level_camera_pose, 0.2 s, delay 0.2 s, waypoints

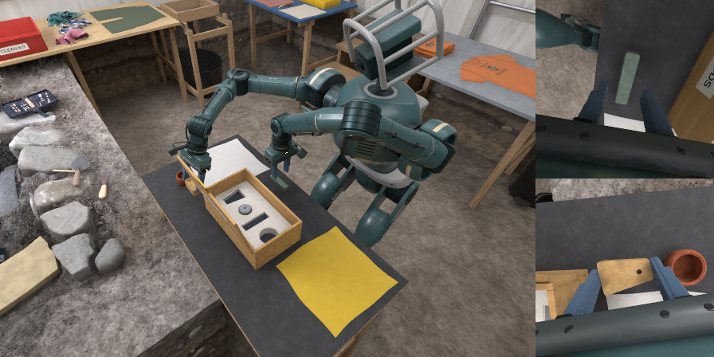R -266 763 744, -24 94 -25, -73 0 69, 67. L 44 771 803, 0 100 0, -79 0 -61, 44. Base. Camera 837, 0 71 71, 100 0 0
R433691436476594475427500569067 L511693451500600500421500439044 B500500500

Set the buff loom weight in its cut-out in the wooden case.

R435684436480594471418500557057
